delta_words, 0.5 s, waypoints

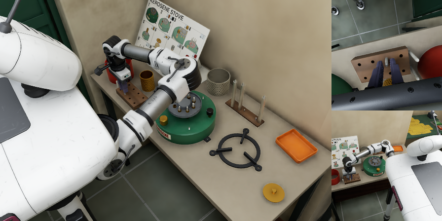R -256 912 996, 1 100 0, -61 0 79, 17. Base. Camera 1773, -6 73 68, 100 8 0

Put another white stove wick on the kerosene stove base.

R right 0 tipaway 0 close 9 B500500500
